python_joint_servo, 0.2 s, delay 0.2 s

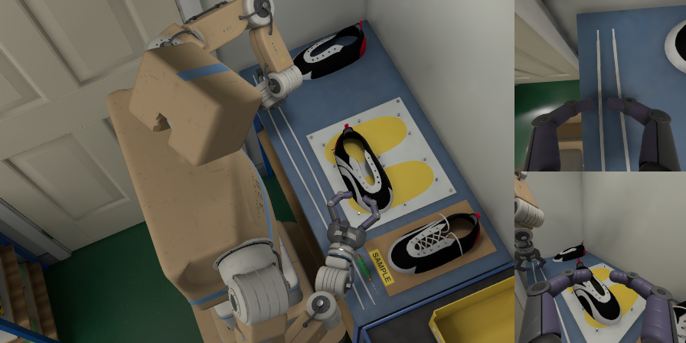R joints -18 24 -24 114 -20 3 101, 334 -59 210, 64 77 -6, 77 -64 0, 24, tips 0 -20 131, 0 20 131. L joints 71 31 -131 102 -69 -34 -13, 247 396 14, 1 42 -91, 100 -3 0, 16, tips 0 17 130, 0 -16 131. Torso joints 621. Base. Camera 51 -580 1660, 5 43 -90, 92 -37 -12
right.servo_j([-0.309, 0.410, -0.413, 1.997, -0.349, 0.047, 1.766])
right.gripper.move(0.024)
right.move_thumb(0.000, -0.020, 0.131)
right.move_index(0.000, 0.020, 0.131)
left.servo_j([1.239, 0.543, -2.291, 1.774, -1.196, -0.590, -0.219])
left.gripper.move(0.016)
left.move_thumb(0.000, 0.017, 0.130)
left.move_index(0.000, -0.016, 0.131)
torso.move(0.621)
base.move(0.000, 0.000, 0.000)

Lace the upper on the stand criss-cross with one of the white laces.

right.servo_j([-0.309, 0.410, -0.413, 1.995, -0.349, 0.049, 1.765])
left.servo_j([1.181, 0.554, -2.248, 1.726, -1.189, -0.628, -0.271])
left.move_index(0.000, -0.017, 0.131)
